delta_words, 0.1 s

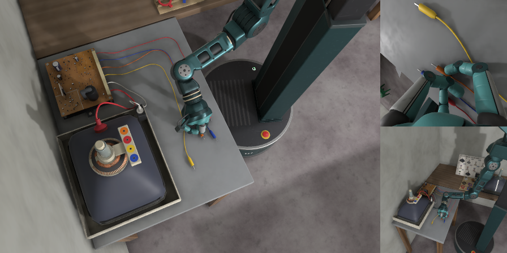R 88 1065 347, 18 92 -36, -39 40 83, 19, tips 0 29 104, 10 6 136, -12 7 136. Base. Camera 1066, 5 94 33, 100 -5 0

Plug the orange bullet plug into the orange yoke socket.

R down 4 tipaway 0 close 15t500500500i493496495m506497497 B500500500
